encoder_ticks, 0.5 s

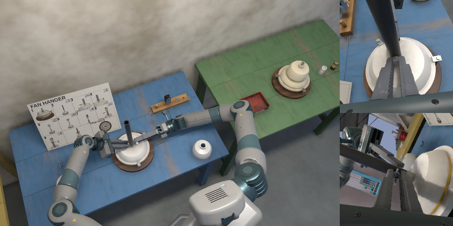R joints 56 48 -93 88 21 37 -66, 631 -104 132, 31 95 0, 24 -8 -97, 14. L joints 77 21 -94 71 -54 59 -77, 650 -47 132, -22 -68 -70, -94 35 -4, 12. Torso joints 686. Base. Camera 36 244 1655, 34 -34 -88, -68 -73 2
2688,2599,984,3050,2288,2474,1293,14,2929,2288,982,2856,1431,2714,1169,12,686,0,0,2048

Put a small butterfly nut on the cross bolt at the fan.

2737,2590,907,3053,2378,2481,1566,0,2928,2288,982,2855,1431,2713,1168,0,686,0,0,2048
